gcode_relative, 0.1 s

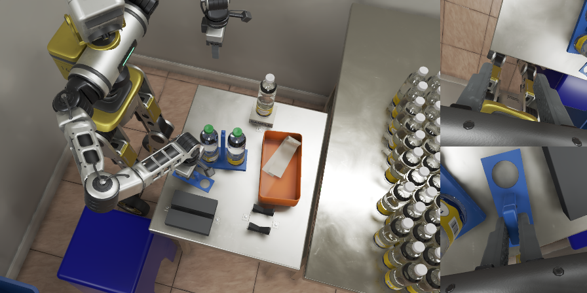R 390 -184 61, 0 0 -100, -9 -100 0, 13. L 353 139 326, 0 0 -100, 22 -98 0, 50. Base. Camera 678 -643 1393, -16 40 -90, 93 37 0

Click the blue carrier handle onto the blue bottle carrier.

T1 G91 G1 X0.1 Y-0.3 Z10.7 A0.0 B-0.1 C0.2 S0.4
